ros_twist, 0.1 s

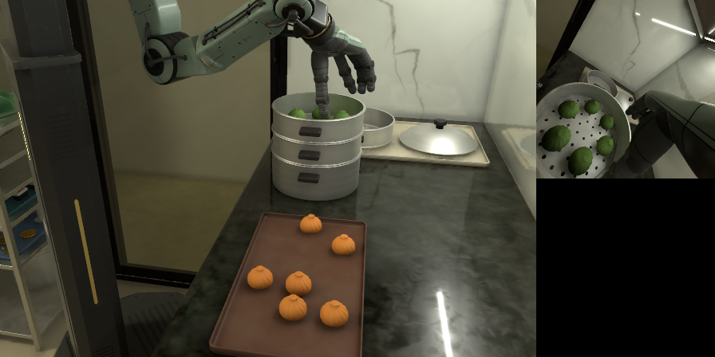R 402 -345 1033, 18 -10 -98, 92 38 13, 115, tips 19 -12 148, 27 122 150, 5 124 150, -16 125 146. Base. Camera -247 -1131 1336, 46 77 -44, 86 -52 0

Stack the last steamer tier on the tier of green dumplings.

twist: {linear: {x: 0.057, y: 0.074, z: 0.047}, angular: {x: 0.08, y: -0.05, z: -0.09}}
gripper: {position: 0.097}
thumb: {thumb_x: 0.000, thumb_y: 0.038, thumb_z: 0.001}
index: {index_x: 0.001, index_y: -0.029, index_z: 0.003}
middle: {middle_x: 0.000, middle_y: -0.014, middle_z: -0.001}
ring: {ring_x: 0.000, ring_y: -0.033, ring_z: -0.003}
cmd_vel: {linear: {x: 0.000, y: 0.000}, angular: {z: 0.00}}
